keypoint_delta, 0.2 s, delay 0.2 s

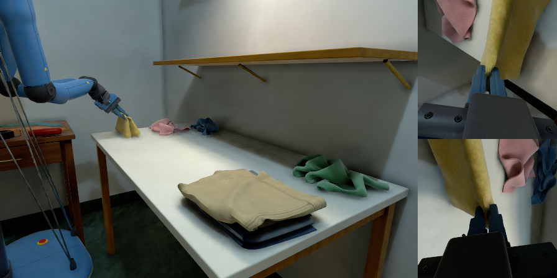R -439 231 1390, 58 73 36, 62 -68 40, 9. L -515 231 1509, 57 73 37, -62 68 -40, 9. Base. Camera 350, 0 25 97, 100 0 0

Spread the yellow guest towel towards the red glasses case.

R474529482514485509506489504 L472529482516486510508490505 B500500500
